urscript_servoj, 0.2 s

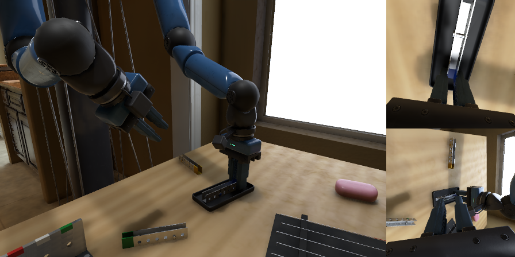R joints 10 -1 100 46 -103 -1, 426 -118 187, 0 71 -71, 0 71 71, 20. L joints -18 22 52 1 -73 95, 518 68 20, 0 -1 -100, -97 23 0, 15. Torso joints 830. Base. Camera 785 -437 332, -61 74 -29, 77 64 0
servoj([0.1734, -0.0163, 1.7458, 0.8008, -1.8030, -0.0094]) # right
rq_move(202) # right
servoj([-0.3195, 0.3759, 0.9006, 0.0108, -1.2716, 1.6588]) # left
rq_move(213) # left
set_torso([0.830])
set_base([0.000, 0.000, 0.0000])

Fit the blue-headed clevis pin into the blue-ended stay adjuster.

servoj([0.1728, -0.0152, 1.7447, 0.8007, -1.8028, -0.0087]) # right
servoj([-0.3182, 0.3778, 0.8901, 0.0109, -1.2633, 1.6574]) # left
rq_move(172) # left
set_base([0.000, 0.000, 0.0001])
